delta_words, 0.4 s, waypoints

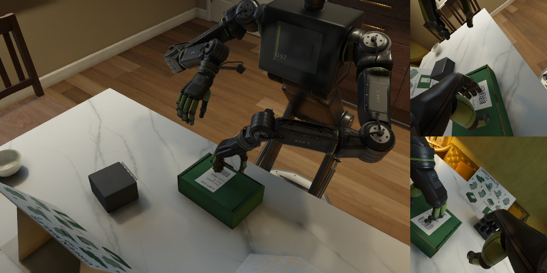R -25 760 1015, -13 97 -21, -50 -25 -83, 52, tips 15 13 124, 21 80 125, 4 80 125, -13 81 122, -28 82 109. L 88 858 891, 8 100 -3, 89 -9 -45, 48, tips 15 -16 125, 21 -78 125, 4 -78 126, -12 -78 122, -27 -80 110. Base. Camera 1713, 0 64 77, 100 -1 0

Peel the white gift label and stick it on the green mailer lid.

R right 1 close 1t500500500r500500500l500500500 L right 70 up 45 near 51 tipaway 0 open 15t500508500i500493500m500492500r500492500l500492500 B500500500
